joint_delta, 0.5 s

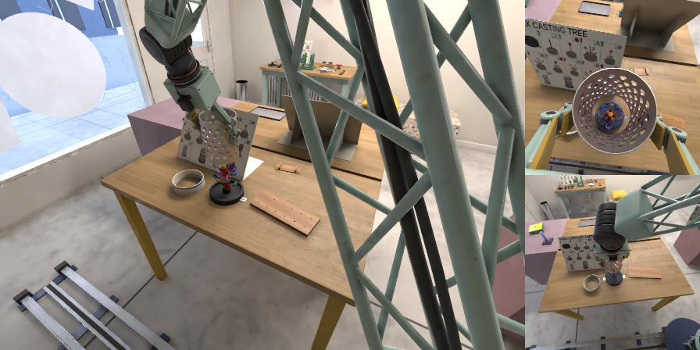R joints -34 29 91 -28 51 78, 806 378 279, 38 -19 -91, -46 -89 0, 124. Torso joints 56. Base. Camera 68 212 651, 80 1 -59, 2 -100 0

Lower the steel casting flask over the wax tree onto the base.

R500523537472448541490 B500500500
